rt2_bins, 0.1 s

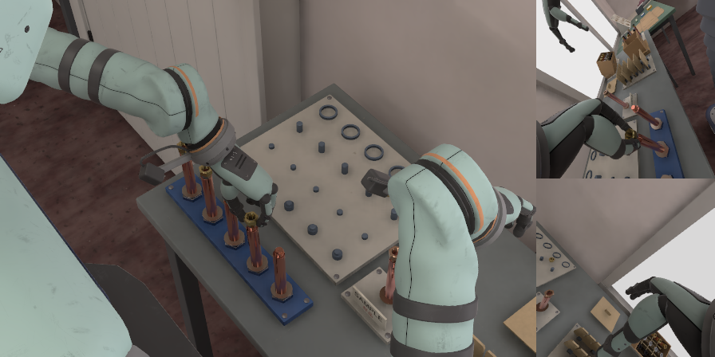R 448 -130 269, 0 0 -100, 100 0 0, 81, tips 13 -10 103, 18 89 104, 3 90 105. L 345 143 122, 0 1 -100, -51 86 1, 6, tips 13 -26 104, 13 -50 106, 5 -38 53. Base. Camera 2 -404 998, 35 52 -78, 80 -60 -4

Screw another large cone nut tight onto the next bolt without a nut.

0 128 128 128 128 128 128 0 128 128 128 128 128 128 128 128 128 128 129 128 128 128 87 255 128 128 128 128 128 128 128 128 128 128 128 128
